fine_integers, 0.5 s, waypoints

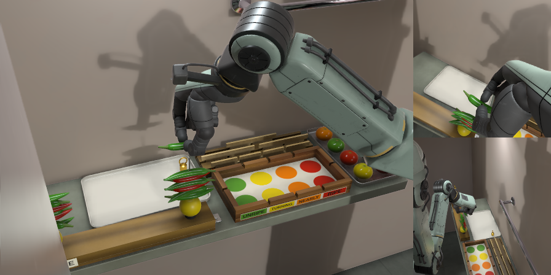R 500 150 870, 7 21 -98, 80 -60 -7, 1, tips 23 42 129, 24 70 130, 8 54 75, -13 52 67. Camera 167 623 1296, 43 -70 -57, -85 -53 1
50022,14978,87006,-26704,-13198,-2355,70,2262,4221,12854,2442,7008,13024,843,5394,7540,-1338,5212,6699

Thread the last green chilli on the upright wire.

48889,15679,86790,-26672,-13161,-2254,0,2319,4769,12610,2524,6575,12819,843,5396,7532,-1335,5141,6750
